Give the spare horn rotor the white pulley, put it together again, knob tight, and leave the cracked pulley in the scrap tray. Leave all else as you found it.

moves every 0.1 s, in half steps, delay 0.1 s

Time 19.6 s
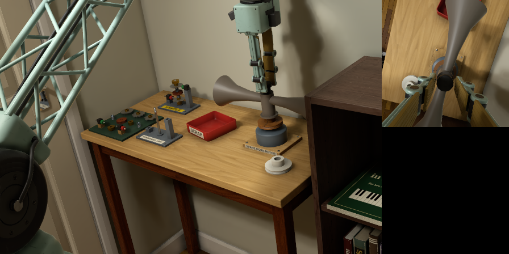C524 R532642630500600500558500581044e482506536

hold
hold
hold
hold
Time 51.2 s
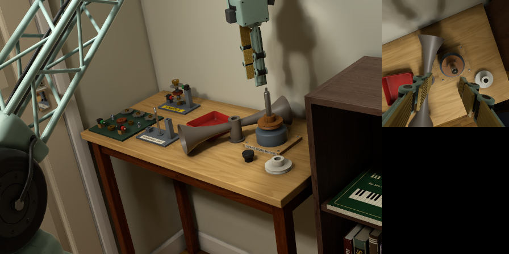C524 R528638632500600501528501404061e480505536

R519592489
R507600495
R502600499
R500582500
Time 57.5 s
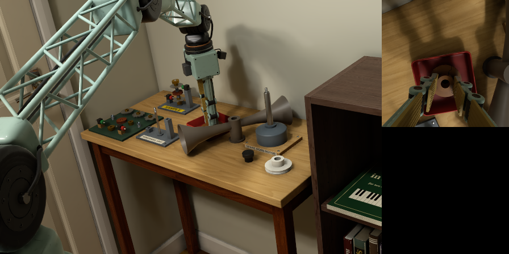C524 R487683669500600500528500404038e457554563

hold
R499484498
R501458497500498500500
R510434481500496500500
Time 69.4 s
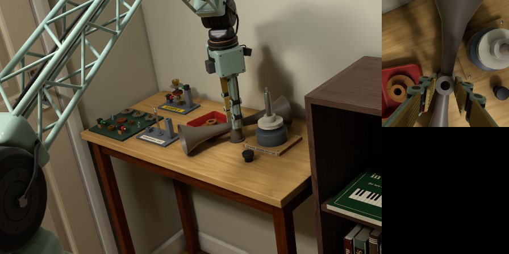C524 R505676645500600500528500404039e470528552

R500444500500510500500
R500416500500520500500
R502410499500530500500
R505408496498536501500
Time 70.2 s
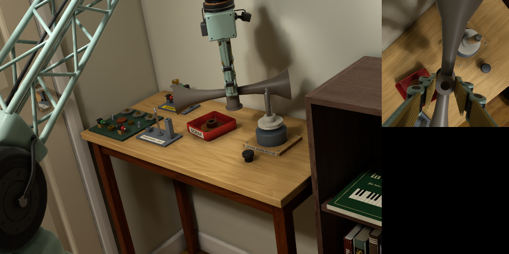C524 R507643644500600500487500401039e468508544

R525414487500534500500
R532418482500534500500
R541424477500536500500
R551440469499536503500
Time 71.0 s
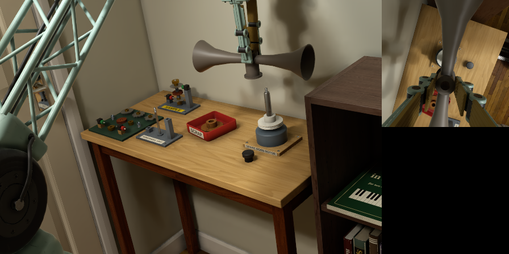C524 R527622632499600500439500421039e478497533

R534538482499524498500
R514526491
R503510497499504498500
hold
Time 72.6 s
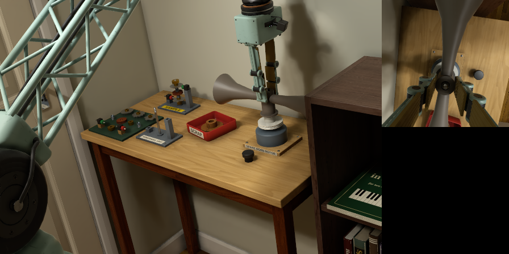C524 R532651629500600500431500428039e483511538

hold
hold
R500502500500500500521
hold
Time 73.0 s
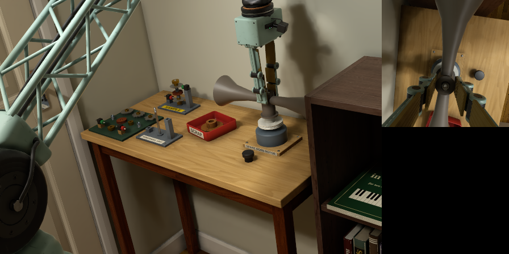C524 R532652629500600500431500428040e483511538

hold
hold
hold
hold
R500484500500494500500
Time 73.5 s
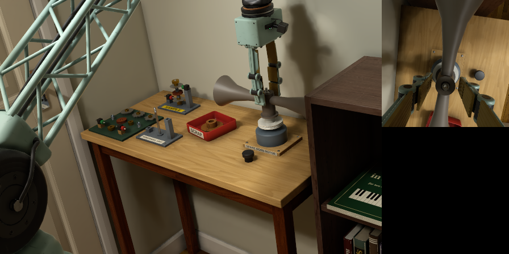C524 R532652630500600500431500428061e483511538

R500454500500486500500
R493430492500478500500
R479426478500474500500
R462446460500470500500
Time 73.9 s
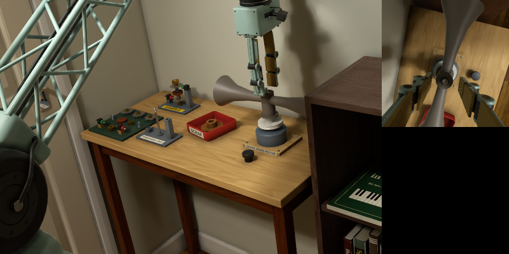C524 R530640628500600501441501419061e481502534

R446472445498468501500
R437510438498466501500
R438548439498466501500
R449578446496464501500
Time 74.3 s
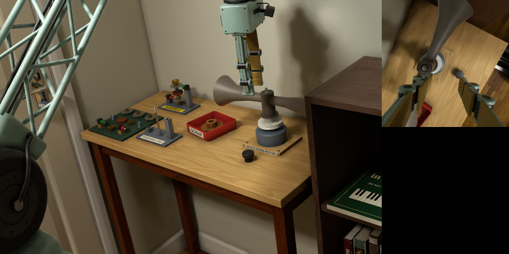C524 R520639617501600502460502408061e476490529

R461596457496464501500
R472606470496464501500
R481610481498464501500
R488600491498466501500
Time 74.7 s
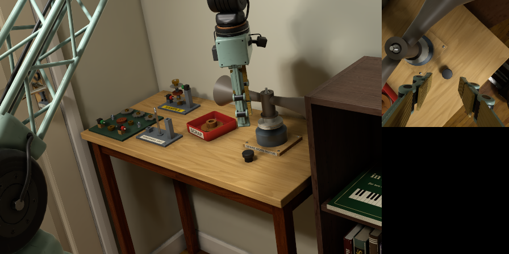C524 R512662609500600500489500401061e474495532

R494582496500474500500
R497552497500484500500
R499522498503492501500
R500504500
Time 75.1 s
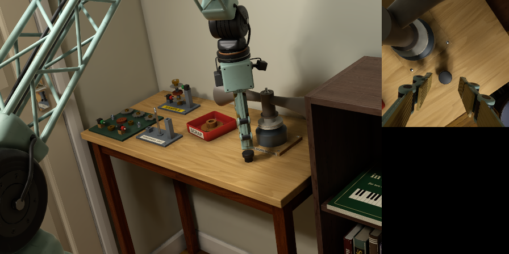C524 R511674608500600499502499400061e476502536

hold
hold
R500518500
R502536499
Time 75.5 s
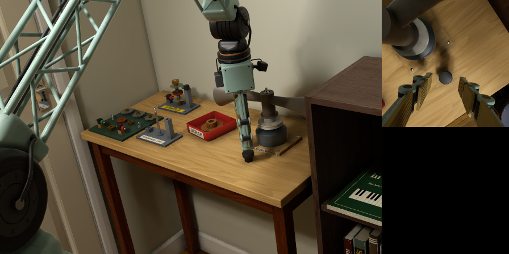C524 R511675608500600501503501400061e477503537

R502548499
R502544499
R500532500
R501526502
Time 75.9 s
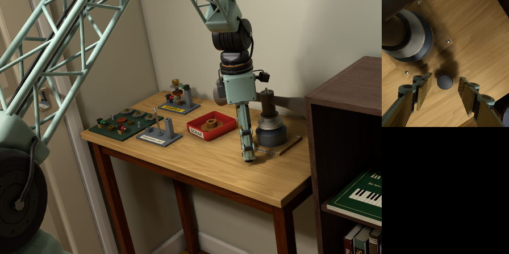C524 R511684608499600500503500400061e478509539

hold
hold
hold
R500500500499500498463
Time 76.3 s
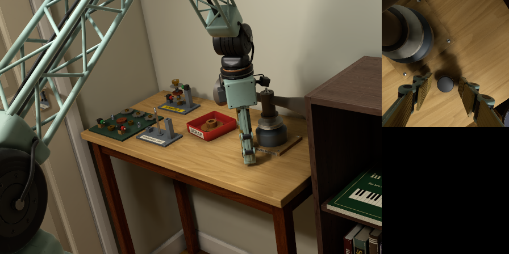C524 R511686608500600501503501400061e478510540

hold
hold
hold
hold
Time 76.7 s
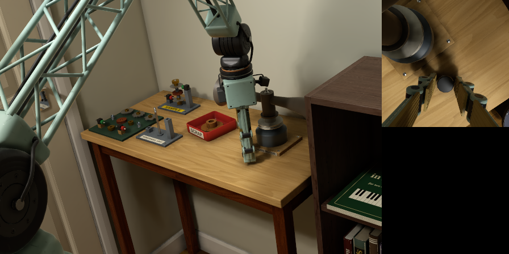C524 R512686608500600500503500400035e478510540

hold
hold
hold
R500472500500490500500
R500442500500480500500
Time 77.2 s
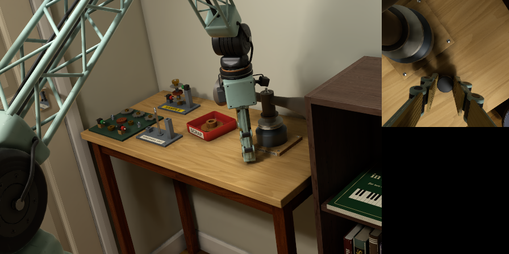C524 R511685608500600500503500400034e478509540

R503410503500472500500
R507402508498466501500
R514398516496464501500
R523398524498462501500
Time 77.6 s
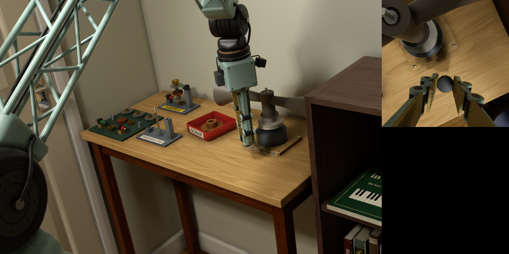C524 R512670609501600501521501402034e476500535

R530404532499464503500
R537410538499464503500
R544418546500464500500
R551426552500464500500
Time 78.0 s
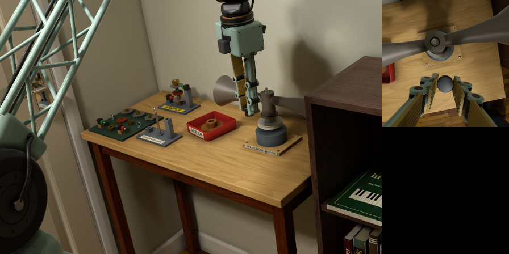C524 R519647616500600500549500413034e476494531

R556440556500464500500
R556458556502468499500
R543486544502476499500
R527506528503484497500
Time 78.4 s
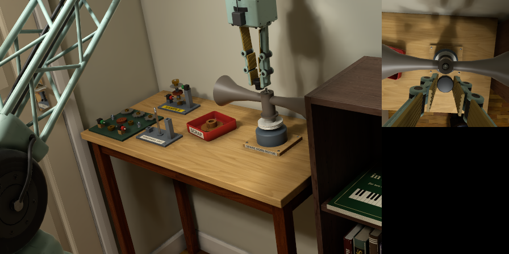C524 R530635627499600499569500428034e481502534

R514514516503492497500
hold
R500500500
hold
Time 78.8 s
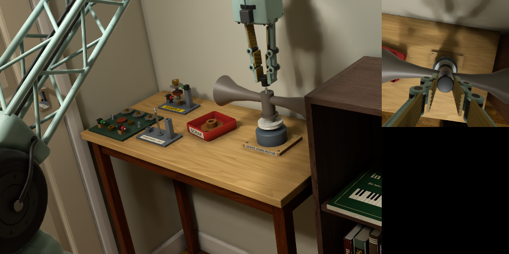C524 R532637630500600500573500431034e481504535

R500504500
R500512500
R500520500
R500524500
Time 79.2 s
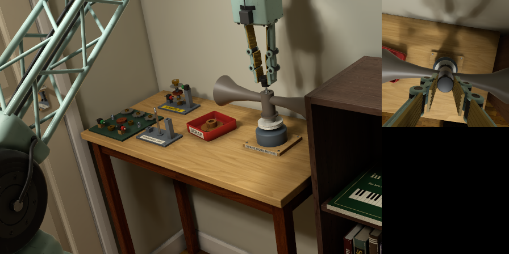C524 R532639630500600500573500431034e482505535

R500522500500504500500
R500514500500534500500
R500506500500564500500
R502504499500582500500
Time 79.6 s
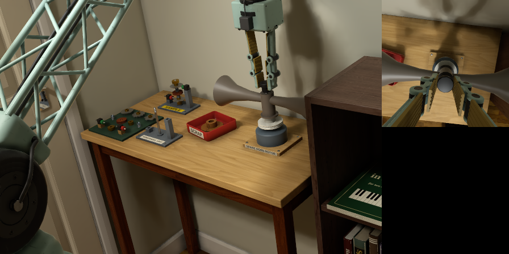C524 R532642630500600500561500421034e482506536

R502504499500584500500
R500504500500584500500
R501504502500584500500
R501504502500584500500
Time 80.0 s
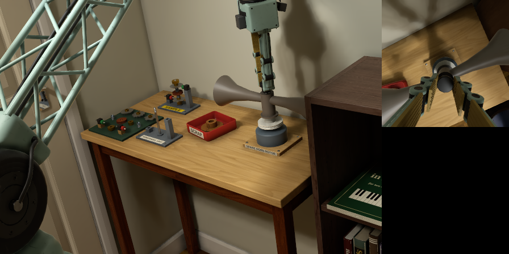C524 R532642630500600500505500400034e482506536

R501504502501584502500
R501504502500584500500
R501504502500584500500
R501504502500584500500
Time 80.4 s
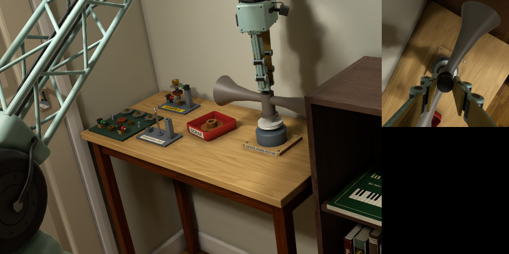C524 R532642629500600500447500415034e482506536

R501502502500584500500
R501502504500584500500
R501502504502584499500
R503502503502584499500
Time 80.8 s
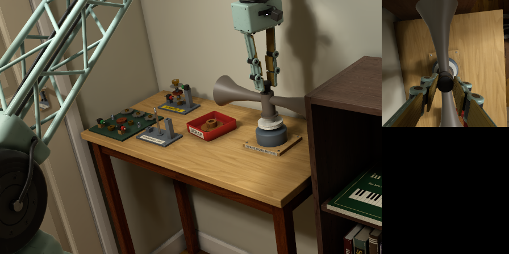C524 R532642629500600500408500461034e482506536

R503502503501584502500
R503502503502584499500
R503502503502584499500
R503502503503584501500
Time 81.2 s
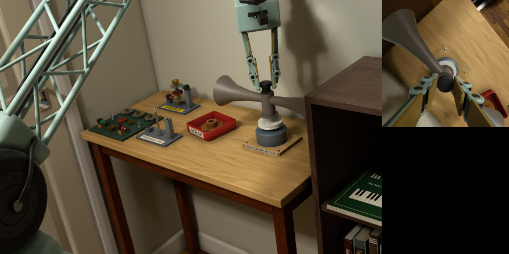C524 R532642629500600500402500520034e482506536

R503502503500584500500
R504502505500584500500
R503502503502584499500
R505502502502586499500
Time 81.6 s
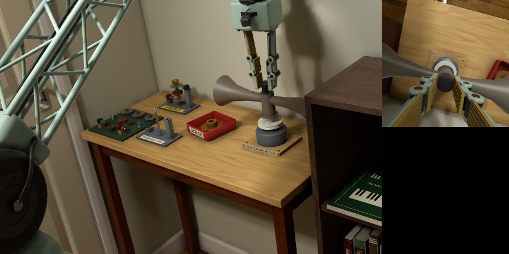C524 R531642629500600499431500573034e482506536

R505502502502584499500
R505502502502584499500
R505502502502584499500
R505502502502584499500
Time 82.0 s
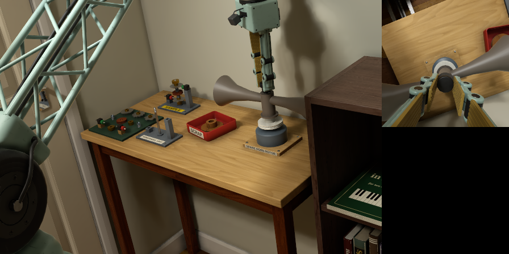C524 R531642630500600500486500599034e482506536

R505502502502584499500
R505502502502584499500
R504502501502584499500
R504502501500584500500
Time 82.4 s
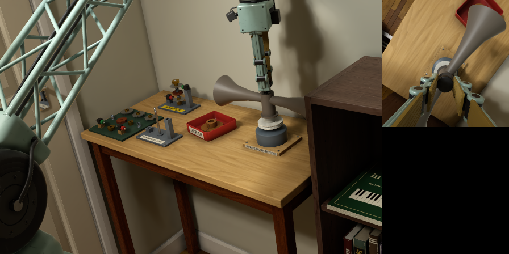C524 R531642630500600500545500589034e482506536

R506502500500584500500
R504502501500584500500
R504502501500584500500
R504502501500584500500
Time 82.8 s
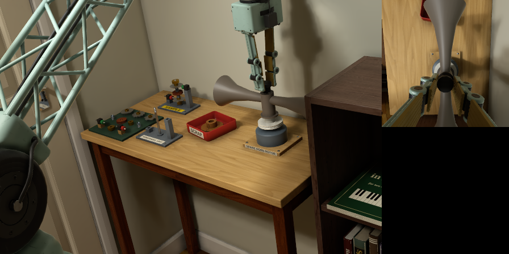C524 R532642630500600500588500548034e482506536

R504502499500584500500
R504502499500584500500
R504502499500574500500
R504502499500544500500
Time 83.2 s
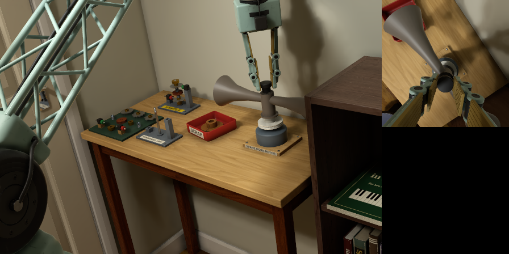C524 R532642630500600500599500490034e482506536

hold
hold
R500500500
hold
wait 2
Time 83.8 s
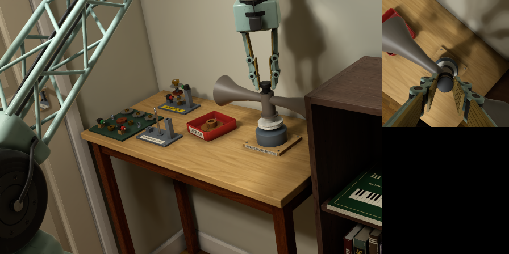C524 R532642630500600500597500477034e482506536

hold
R502500499500500500510
R500500500500500500509
R500500500
hold
R500500500500482500500
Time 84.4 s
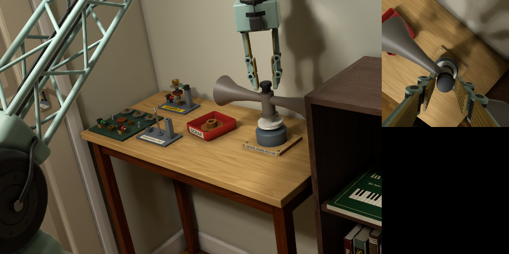C524 R532642630500600500597500477044e482506536

R502500499500450500500
R502502499500424500500
R502502499500414500500
R502502499500414500500
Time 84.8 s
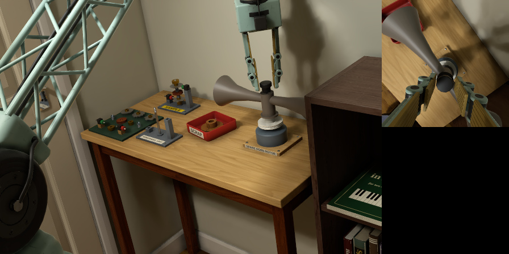C524 R532642630500600500600500508043e482506536

R500500500499416498500
R500500500499416498500
R498500501500416500500
R500500500500414500500
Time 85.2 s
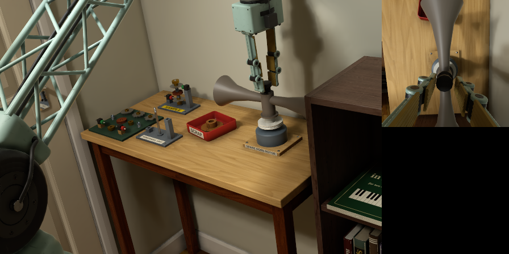C524 R532642630500600500571500570043e482506536

R502500499500416500500
R500500500500416500500
R500500500500416500500
R500500500500416500500
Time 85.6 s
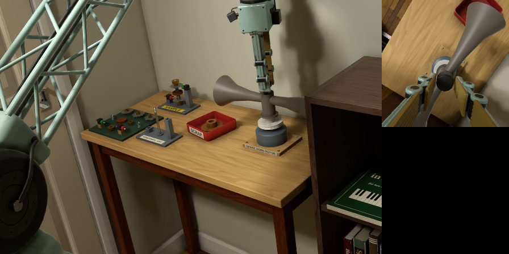C524 R532642630500600500517500599043e482506536

R500500500500416500500
R500500500500414500500
R500500500500414500500
R500500500500416500500
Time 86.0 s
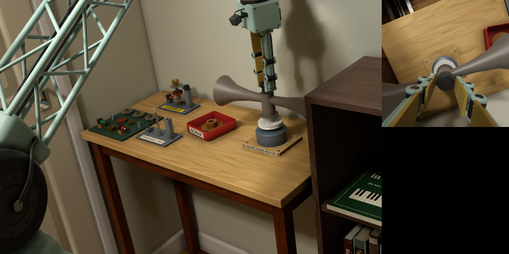C524 R532642630500600500456500590043e482506536

R500500500500416500500
R500500500500416500500
R500500500499416498500
R500500500499416498500
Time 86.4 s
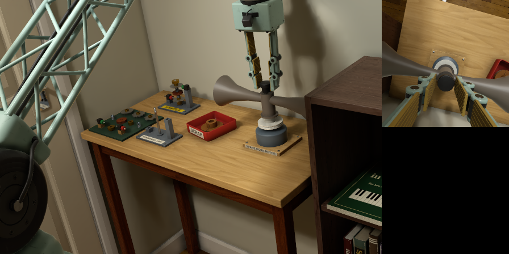C524 R532642630500600500412500548043e482506536

R500500500500416500500
R500500500500416500500
R500500500500416500500
R498500501500416500500
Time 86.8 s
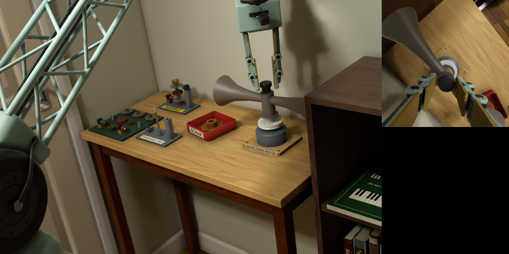C524 R532642630500600500401500489043e482506536

R500500500500414500500
R500500500500416500500
R500500500500416500500
R500500500500416500500
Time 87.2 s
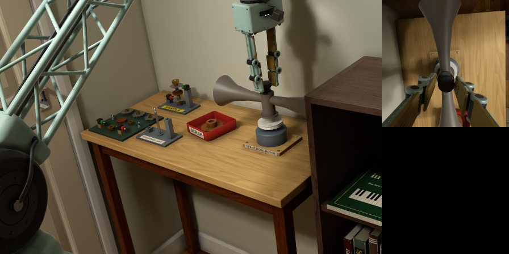C524 R532642630500600500421500439043e482506536

R500500500500418500500
R500500500500442500500
hold
R500500500500496500500
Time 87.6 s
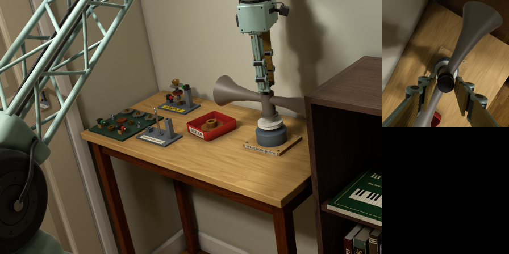C524 R532642630500600500466500406043e482506536

R500500500500500500486
hold
hold
hold
hold
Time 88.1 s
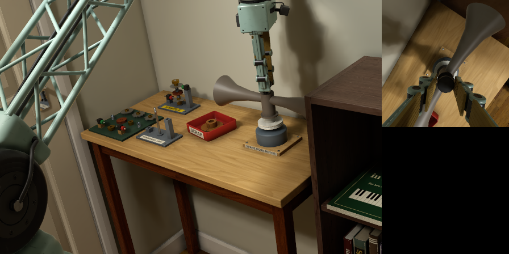C524 R532642629500600500466500406035e482506536

hold
R501500502502502499494
R501500502502528499500
R501500502500562500500
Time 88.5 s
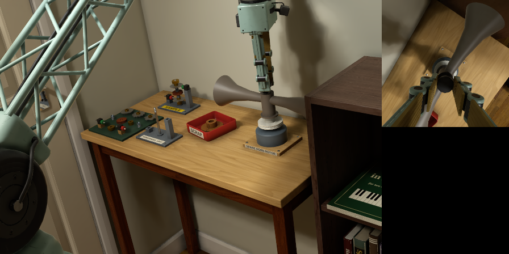C524 R532642629500600500466500406034e482506536

R501500502500582500500
R501500502502586499500
R501500504502586499500
R501500504500586500500
